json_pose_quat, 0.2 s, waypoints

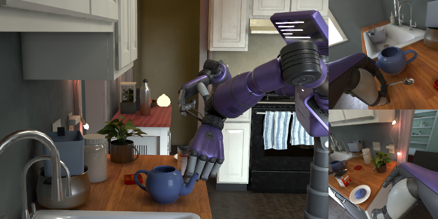R 675 7 194, -21 58 -79, 94 34 0, 62, tips 26 21 217, 26 143 220, 11 76 130, -17 70 116, -37 68 104. L 657 613 31, 34 4 -94, 11 -99 0, 0, tips 29 -68 195, 32 -92 198, 12 -77 116, -17 -73 104, -38 -71 94. Camera 495 2158 608, 16 -97 -18, -99 -16 1
{"right": {"position": [0.675, 0.007, 0.194], "rotation": [0.268, -0.544, -0.773, -0.187], "gripper": 0.062, "thumb": [0.026, 0.021, 0.217], "index": [0.026, 0.143, 0.220], "middle": [0.011, 0.076, 0.130], "ring": [-0.017, 0.070, 0.116], "little": [-0.037, 0.068, 0.104]}, "left": {"position": [0.657, 0.613, 0.031], "rotation": [0.011, -0.983, -0.055, -0.174], "gripper": 0.000, "thumb": [0.029, -0.068, 0.195], "index": [0.032, -0.092, 0.198], "middle": [0.012, -0.077, 0.116], "ring": [-0.017, -0.073, 0.104], "little": [-0.038, -0.071, 0.094]}}

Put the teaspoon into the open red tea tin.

{"right": {"position": [0.674, 0.007, 0.194], "thumb": [0.026, 0.020, 0.218], "middle": [0.010, 0.076, 0.130], "ring": [-0.017, 0.071, 0.116], "little": [-0.037, 0.069, 0.103]}, "left": {"position": [0.657, 0.613, 0.039], "rotation": [0.023, -0.985, -0.040, -0.168], "thumb": [0.030, -0.070, 0.194], "index": [0.032, -0.091, 0.197], "little": [-0.037, -0.071, 0.094]}}
